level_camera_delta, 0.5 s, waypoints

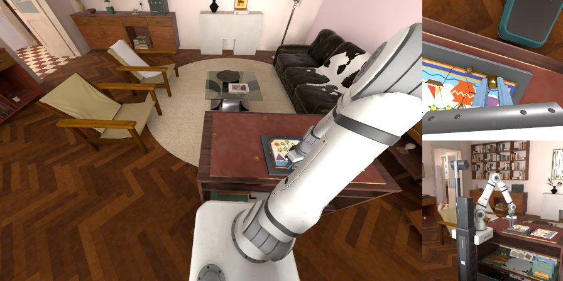R 396 629 341, 0 100 0, -94 0 -33, 16. Base. Head 3 52. Camera 1530, 0 78 62, 100 0 0

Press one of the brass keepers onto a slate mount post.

R551507498500500499484 B500500500
